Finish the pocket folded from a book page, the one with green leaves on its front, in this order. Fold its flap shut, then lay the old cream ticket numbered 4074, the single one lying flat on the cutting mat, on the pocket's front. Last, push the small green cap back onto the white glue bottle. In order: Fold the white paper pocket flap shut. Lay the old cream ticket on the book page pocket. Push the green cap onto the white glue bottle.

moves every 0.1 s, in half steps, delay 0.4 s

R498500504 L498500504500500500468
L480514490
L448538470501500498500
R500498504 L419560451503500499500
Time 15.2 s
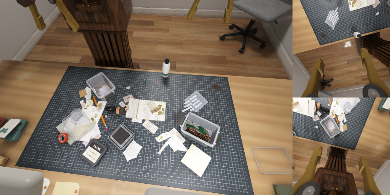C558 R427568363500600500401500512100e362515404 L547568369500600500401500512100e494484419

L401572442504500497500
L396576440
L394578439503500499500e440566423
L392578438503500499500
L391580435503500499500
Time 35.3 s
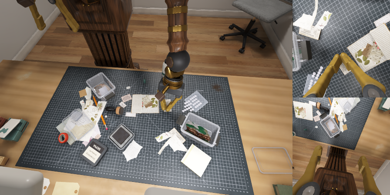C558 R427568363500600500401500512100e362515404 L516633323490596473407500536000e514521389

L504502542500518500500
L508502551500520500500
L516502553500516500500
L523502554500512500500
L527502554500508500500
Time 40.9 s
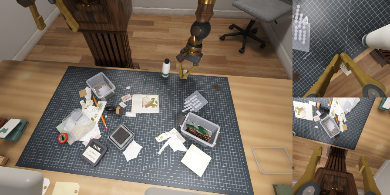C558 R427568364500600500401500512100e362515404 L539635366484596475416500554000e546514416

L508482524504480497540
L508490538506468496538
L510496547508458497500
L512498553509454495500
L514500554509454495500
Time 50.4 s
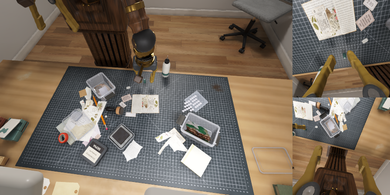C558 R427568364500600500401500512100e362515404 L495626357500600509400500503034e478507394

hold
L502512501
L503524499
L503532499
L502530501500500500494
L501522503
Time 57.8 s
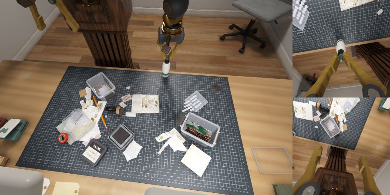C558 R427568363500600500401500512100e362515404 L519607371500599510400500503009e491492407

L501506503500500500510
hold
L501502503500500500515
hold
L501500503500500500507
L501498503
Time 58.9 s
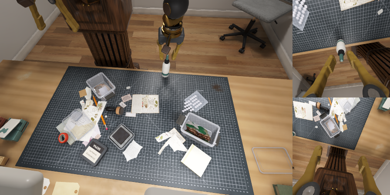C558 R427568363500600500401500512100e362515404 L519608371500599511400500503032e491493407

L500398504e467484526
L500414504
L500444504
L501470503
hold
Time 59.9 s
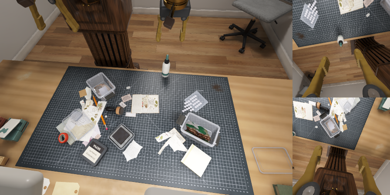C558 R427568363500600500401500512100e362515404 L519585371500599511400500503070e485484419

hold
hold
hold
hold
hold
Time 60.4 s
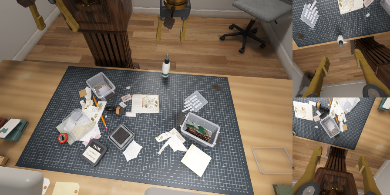C558 R427568363500600500401500512100e362515404 L519585371500599511400500504070e485484419

hold
hold
hold
hold
hold
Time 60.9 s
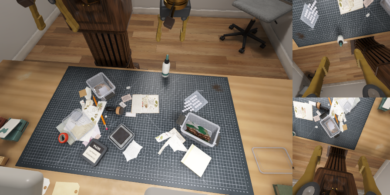C558 R427568363500600500401500512100e362515404 L519585371500599511400500504070e485484419

done
